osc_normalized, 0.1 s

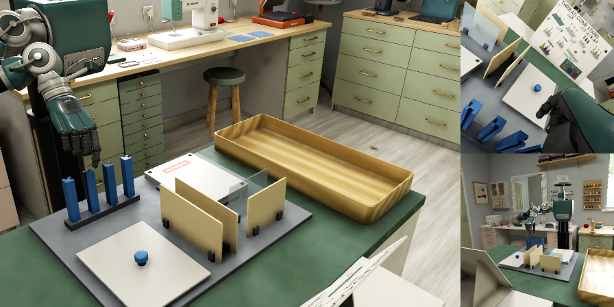R 419 -209 179, 0 0 -100, 100 -9 0, 40, tips 15 9 125, 15 83 125, 6 43 75, -10 40 66, -21 39 59. Base. Camera 1194 -665 650, -55 69 -47, 77 63 3

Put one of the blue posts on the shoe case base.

[0.002, -0.001, -0.015, 0.000, 0.000, 0.000, 0.39, 0.000, -0.020, 0.000, 0.000, 0.009, 0.000, 0.000, 0.000, 0.000, 0.001, 0.000, -0.007, 0.000, 0.000, 0.000, 0.000, 0.000, 0.000]
